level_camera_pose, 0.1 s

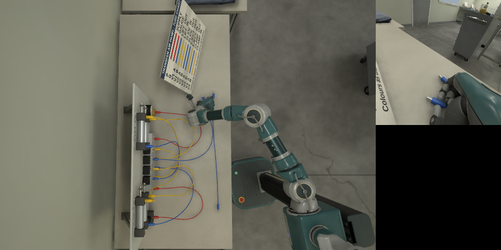R 89 1324 248, -15 92 37, 93 0 38, 3, tips 18 33 106, 18 57 108, 6 43 74, -10 41 66, -21 39 59. Camera 1320, 0 100 7, 100 0 0
R522831312485592537593500538003t500500500i500500500m500500500r500500500l500500500

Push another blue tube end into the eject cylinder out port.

R522831312485592537593500538000t502517490i504484489m500500498r500500498l501500498
